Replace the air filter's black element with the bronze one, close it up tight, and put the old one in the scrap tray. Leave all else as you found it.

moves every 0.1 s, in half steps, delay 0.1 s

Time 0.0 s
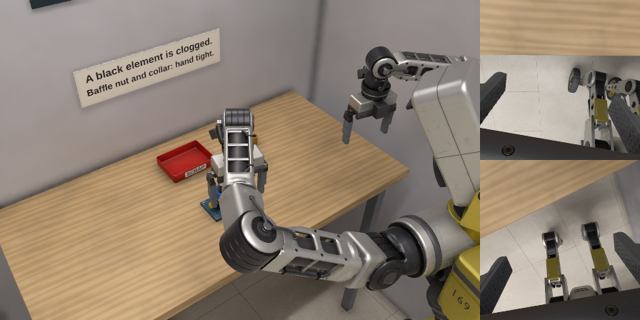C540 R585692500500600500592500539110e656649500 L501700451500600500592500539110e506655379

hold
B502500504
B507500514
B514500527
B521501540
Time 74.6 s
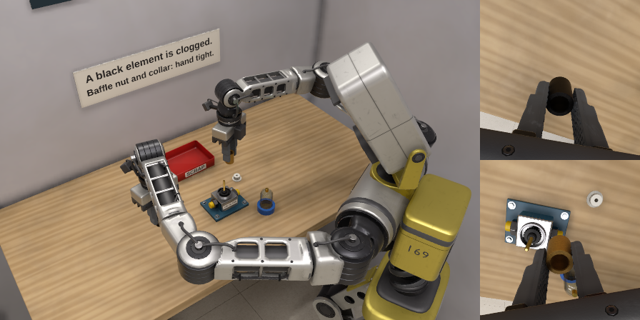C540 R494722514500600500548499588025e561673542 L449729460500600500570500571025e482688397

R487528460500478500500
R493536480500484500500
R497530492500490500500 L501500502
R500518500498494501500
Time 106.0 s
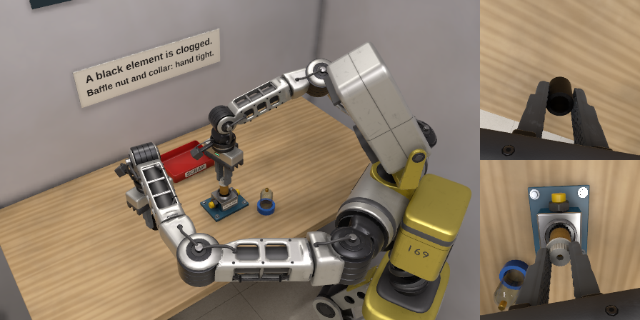C540 R491736504500600500431500573021e556665531 L448729458500600500569500572024e482688396

hold
hold
R500502500500498500514
hold
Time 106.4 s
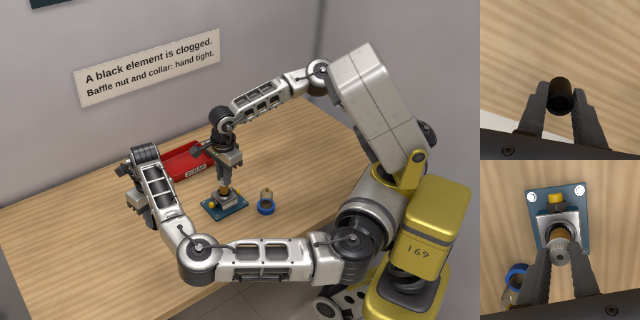C540 R491736504500600500434500575023e556665531 L448729458500600500569500572024e482688396

R500500500
hold
R500498500500492500500
R500498500500452500500
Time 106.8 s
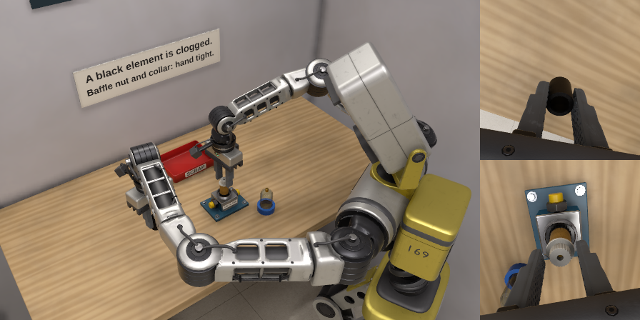C540 R491736504500600500433500575035e556665531 L448729458500600500569500572024e482688396

R500500500500410500500
R500502500500388500500
R500500500500382500500
R500500500500380500500
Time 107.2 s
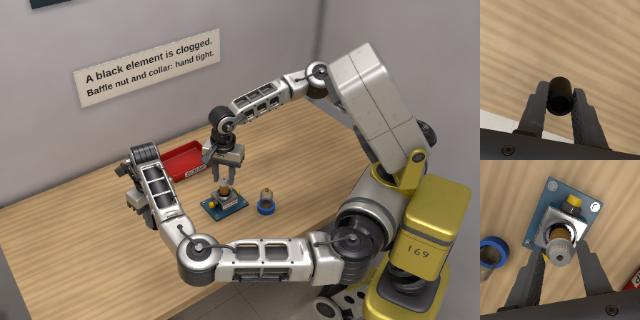C540 R491736504500600500402500518035e556667532 L448729458500600500569500572024e482688396

R500500500498380501500
R500500500500380500500
R500500500500378500500e501510504
R500500500500378500500
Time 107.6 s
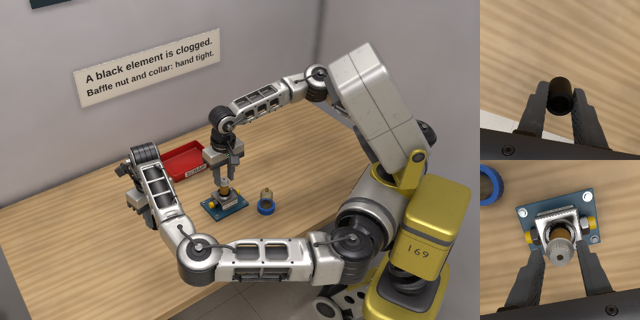C540 R491736504500600500425500434035e556671534 L448729458500600500569500572024e482688396

R500500500500380500500
R500500500500380500500
R500500500500380500500
R500500500498380501500
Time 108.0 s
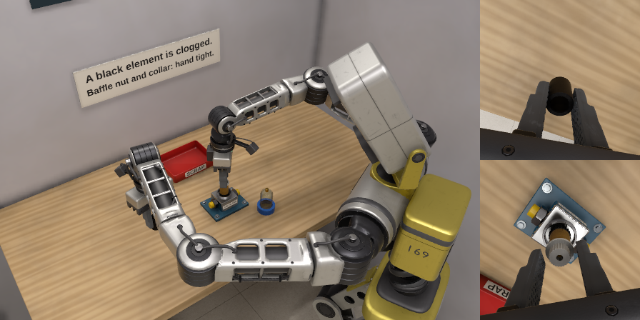C540 R491736504500600500505500400035e556674535 L448729458500600500569500572024e482688396

R500500500498380501500
R500500500500380500500
R500500500501384502500
R500500500500406500500e500500500
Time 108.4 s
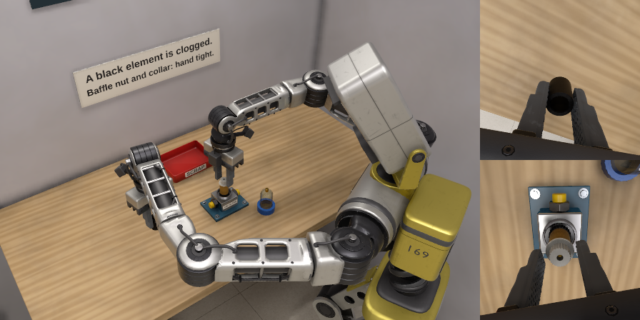C540 R491736504500600500581500441035e556677536 L448729458500600500569500572024e482688396

R501500502500436500465
R500500500500466500500
hold
hold
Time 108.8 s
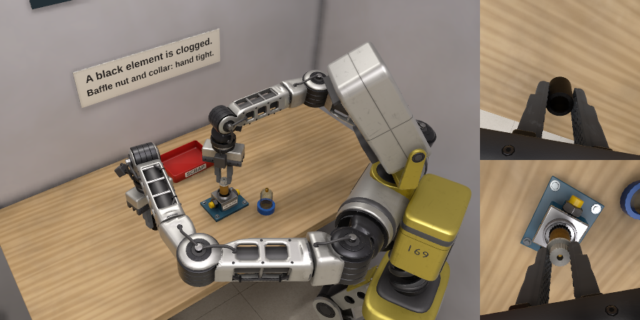C540 R491736504500600500598500478021e556677536 L448729458500600500569500572024e482688396

R500500500500506500500
R500500500500528500500
R500500500500556500500
R500500500500588500500
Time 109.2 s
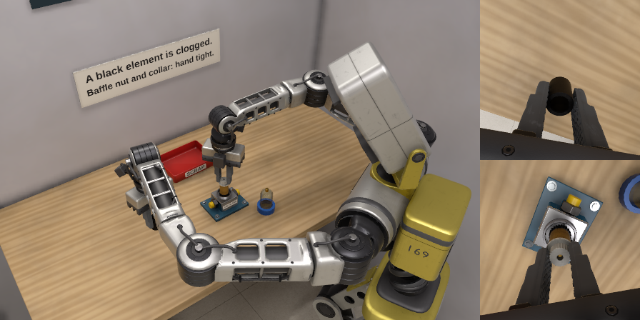C540 R491736504500600500594500465021e556677536 L448729458500600500569500572024e482688396

R500502500500610500500
R500502500500618500500
R500502500500620500500
R500502500500620500500
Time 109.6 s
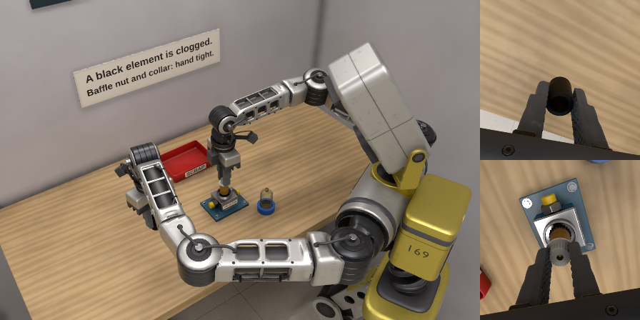C540 R491736504500600500539500408021e556675536 L448729458500600500569500572024e482688396

R500502500500620500500
R500502500500620500500e500484493
R500502500500620500500
R500502500500622500500
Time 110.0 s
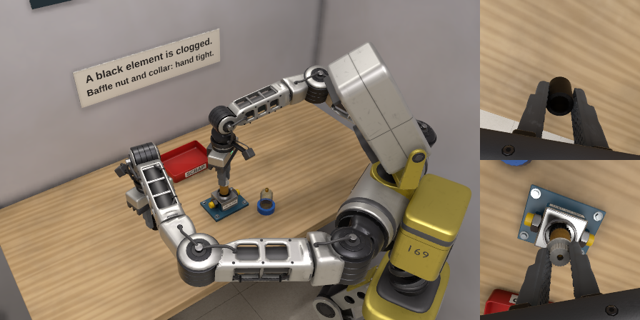C540 R491736504500600500453500412021e556673535 L448729458500600500569500572024e482688396

R500502500500622500500
R500502500500620500500
R500502500500616500500
R500500500500596500500
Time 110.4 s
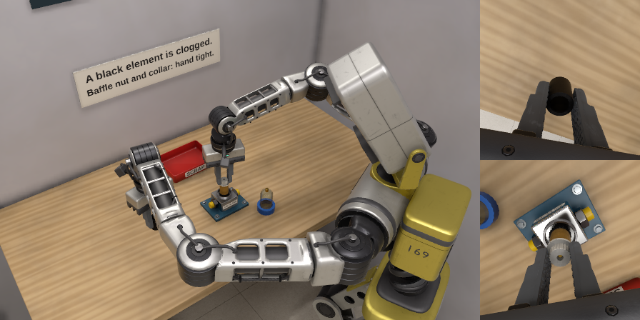C540 R491736504500600500402500481021e556670534 L448729458500600500569500572024e482688396

R500500500500566500500e500488493
R500500500500536500500
hold
hold
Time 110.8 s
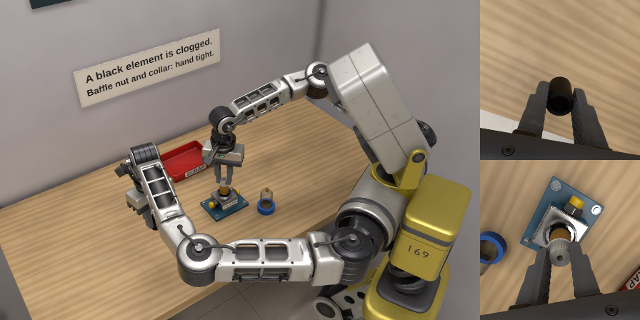C540 R491736504500600501402500522021e556668532 L448729458500600500569500572024e482688396

R501500502500508500500
R501500502500516500500
R501500502500518500500
R500500500500516500500
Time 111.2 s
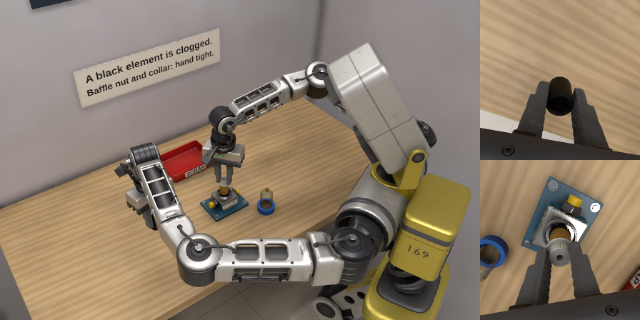C540 R491736504500600500404500528021e556667532 L448729458500600500569500572024e482688396

R500500500500510500500
hold
hold
R500500500500500500519
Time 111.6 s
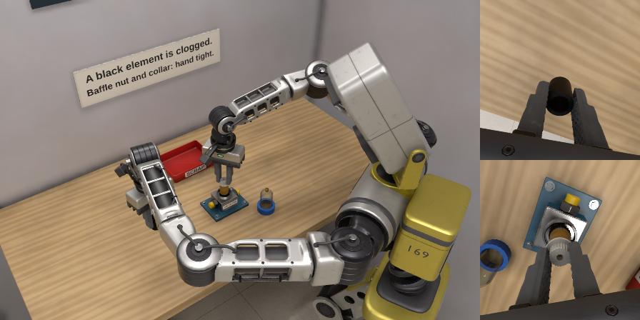C540 R491736504500600500406500534021e556667532 L448729458500600500569500572024e482688396

hold
hold
hold
R500492500500490500500
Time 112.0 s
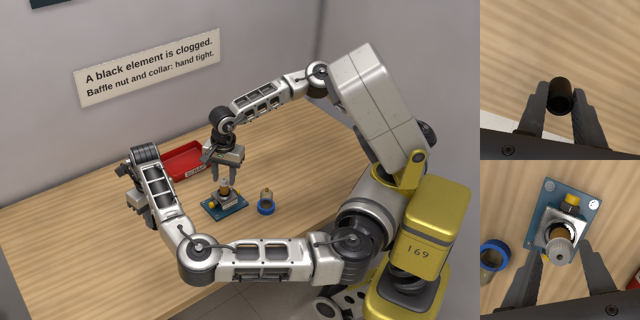C540 R491736504500600501406500534040e556667532 L448729458500600500569500572024e482688396

R500480500500472500500
R507466500500446500500
R519460498500416500503
R542470496500398500509
